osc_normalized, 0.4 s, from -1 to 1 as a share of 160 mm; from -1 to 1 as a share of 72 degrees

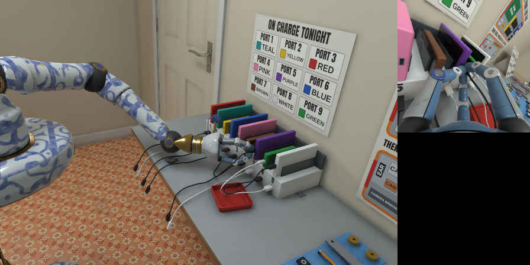R 721 -158 880, 81 -59 1, -59 -81 1, 2, tips 0 -3 144, 11 4 147, -12 5 146. Base. Camera 198 -784 1367, 42 77 -47, 89 -46 4

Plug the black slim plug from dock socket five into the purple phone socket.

[-0.009, -0.002, 0.001, 0.000, 0.000, 0.000, 0.89, 0.000, 0.020, -0.014, -0.026, -0.016, -0.031, 0.026, -0.015, -0.025, 0.000, 0.000, 0.000]
